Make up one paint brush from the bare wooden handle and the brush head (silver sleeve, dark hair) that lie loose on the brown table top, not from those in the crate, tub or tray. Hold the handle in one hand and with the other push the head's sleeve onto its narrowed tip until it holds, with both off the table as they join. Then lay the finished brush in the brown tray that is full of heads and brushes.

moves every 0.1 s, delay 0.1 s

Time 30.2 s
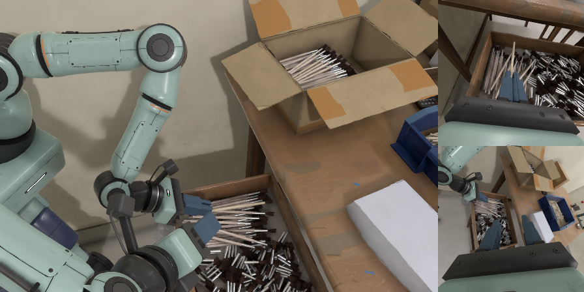C547 R493638337536554576574434512045e408580321 L494711397583553520523500403004e472625431

L498521500
L500512500
hold
L500502500
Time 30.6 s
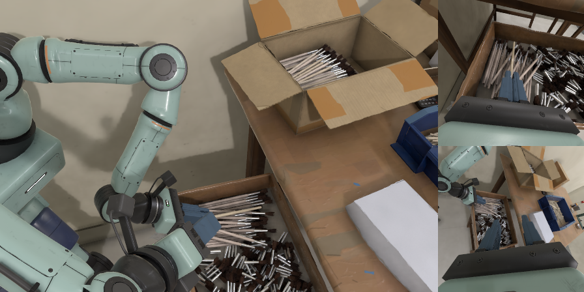C547 R493638337536554576574433512045e408580321 L493717397583552523526500403004e472634429

hold
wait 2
L500500500500500500513
hold
hold
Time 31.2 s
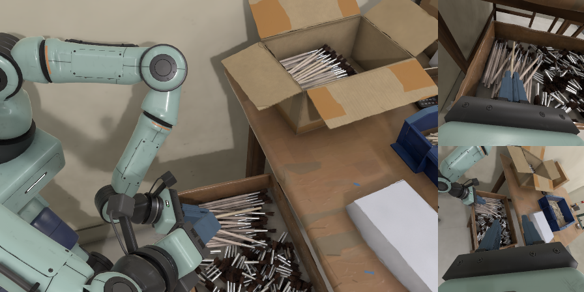C547 R493638337536554576574433512045e408580321 L493718397583552523526500403017e472634429

hold
L499495500
L497487499
L495476498
